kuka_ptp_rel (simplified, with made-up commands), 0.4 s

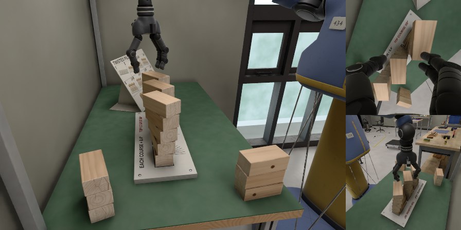R joints 121 40 -123 101 -75 21 -54, 781 -297 295, -1 0 -100, -93 -36 1, 85, tips 0 -54 177, 15 53 178, -15 53 178. Torso joints 644. Base. Camera 961 539 486, -29 -86 -43, -95 32 0

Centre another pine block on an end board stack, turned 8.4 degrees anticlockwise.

PTP_REL {A1 -3.62, A2 -8.49, A3 2.92, A4 -8.06, A5 -0.08, A6 1.55, A7 5.00}
GRIP(85.7)
